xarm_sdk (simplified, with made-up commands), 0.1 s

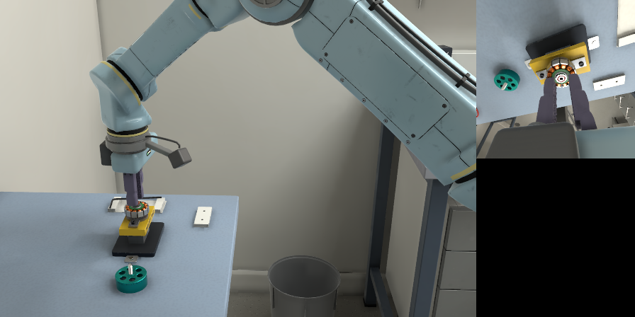R 580 -307 88, 1 0 -100, -13 -99 0, 16. Base. Camera 360 487 502, 6 -92 -40, -100 -6 -1
arm.set_servo_cartesian([579.6, -307.3, 88.1, -180.0, -0.5, -7.5])
arm.set_gripper_position(184)
base.move(0.0, 0.0, 0.0)

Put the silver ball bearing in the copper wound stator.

arm.set_servo_cartesian([579.6, -307.3, 88.0, -180.0, -0.5, -7.5])
arm.set_gripper_position(0)
base.move(-0.1, 0.0, 0.0)
